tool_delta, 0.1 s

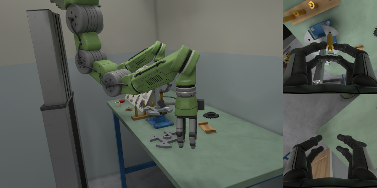R 121 336 672, 0 100 0, 28 0 96, 38, tips 18 -27 146, 18 27 147, -18 27 147, -18 -27 147. L 88 327 1247, 0 98 -21, 100 0 -1, 11, tips 18 13 130, 18 -14 130, -18 -7 130, -18 4 130. Base. Camera 485, -2 25 97, 100 8 0

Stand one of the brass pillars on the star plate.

R500500500500500500501t500500500i500500500m500500500r500500500 L500500503500500500489t500494497i500509496m500509495r500491495 B500500500
